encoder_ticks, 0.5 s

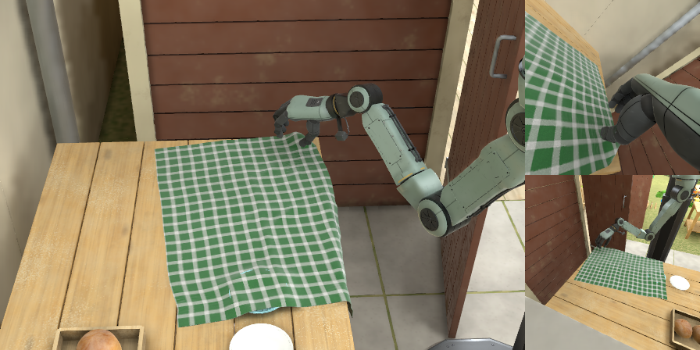R joints 58 22 101 24 -71 -37, 509 -510 68, 23 -30 -93, 89 -33 32, 45, tips 19 24 149, 27 89 150, 5 88 150, -16 89 145. Torso joints 480. Camera 654 1113 1225, -3 -78 -62, -100 4 0
2709,2295,3200,2316,1244,1633,45,19,24,149,27,89,150,5,88,150,-16,89,145,480

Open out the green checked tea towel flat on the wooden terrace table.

2683,2354,3037,2310,1329,1621,45,19,24,149,27,89,150,5,88,150,-16,89,145,480
